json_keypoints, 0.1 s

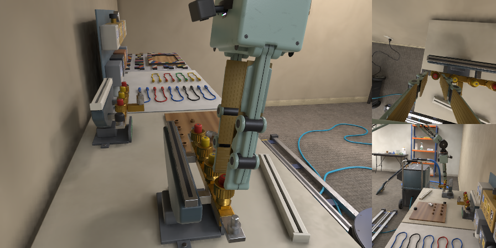R 998 341 174, 12 15 -98, 3 -99 -15, 43. Base. Camera 1117 659 379, -15 -91 -39, -99 16 1
{"arm": {"points": [983.0, 322.4, 291.6, 996.8, 371.8, 178.6, 998.4, 309.3, 169.1]}, "base": [0.0, 0.0, 0.000]}

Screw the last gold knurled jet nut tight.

{"arm": {"points": [996.4, 333.2, 290.9, 1000.6, 372.3, 173.2, 1001.3, 309.3, 169.2]}, "base": [0.0, -0.2, 0.000]}
